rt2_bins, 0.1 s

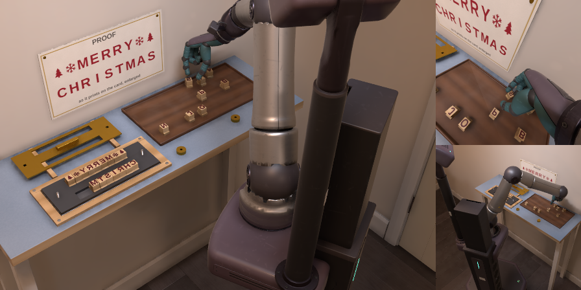R 433 -346 71, 6 32 -95, 98 -18 0, 13, tips 15 27 124, 15 66 126, 7 43 74, -10 40 66, -21 39 59. Base. Camera -205 874 1013, 31 -68 -66, -90 -43 2

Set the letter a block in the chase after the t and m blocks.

0 127 110 123 131 127 100 221 128 128 128 128 128 128 128 128 128 128 128 128 128 128 128 128 128 128
